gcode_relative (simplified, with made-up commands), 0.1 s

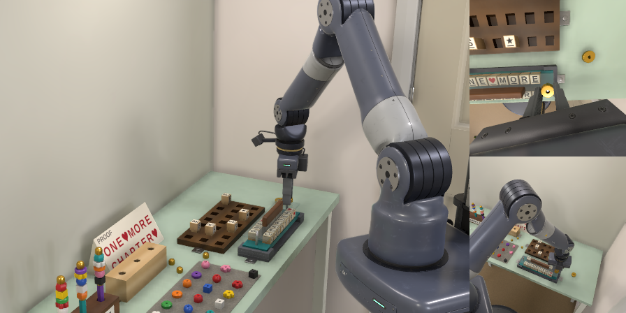R 67 -465 66, 0 0 -100, -56 -83 0, 24. Base. Camera 940 1095 836, -40 -85 -35, -91 42 2

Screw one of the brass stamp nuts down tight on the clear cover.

G91 G1 X0.0 Y0.0 Z0.0 A0.0 B0.0 C-12.9 S0.3
